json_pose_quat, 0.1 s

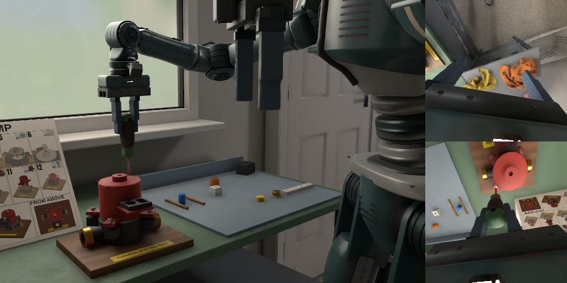R 528 -242 258, 0 -1 -100, 82 58 -1, 31. L 345 282 365, 0 0 -100, 0 100 0, 110. Base. Camera 451 739 393, -12 -98 -17, -99 13 0
{"right": {"position": [0.528, -0.242, 0.258], "rotation": [0.002, 0.461, 0.888, -0.004], "gripper": 0.031}, "left": {"position": [0.345, 0.282, 0.365], "rotation": [0.000, 0.000, -1.000, 0.000], "gripper": 0.110}, "base": [0.000, 0.000, 0.000]}

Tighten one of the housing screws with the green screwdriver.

{"right": {"position": [0.528, -0.241, 0.259], "rotation": [0.003, 0.211, 0.977, -0.003], "gripper": 0.022}}
